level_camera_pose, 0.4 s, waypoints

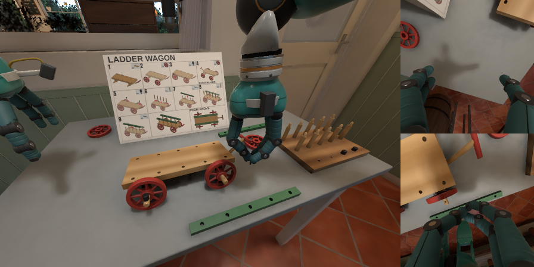R 106 195 200, 11 99 -13, 99 -10 2, 0, tips 0 -8 145, 12 12 147, -12 0 143. L -343 168 231, 0 100 1, 57 0 -82, 122, tips 0 70 145, 12 -69 147, -12 -69 147. Base. Head -3 36. Camera 1050, 0 58 81, 100 0 0
R527549300511599487599490502000t500500500i500500500m500500500 L414542308500600501557500418122t500500500i500500500m500500500 B500500500 E500500

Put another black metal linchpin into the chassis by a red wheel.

R514554297513598485599488508000t500512495i500483493m500496498 L414542308500600501557500418121
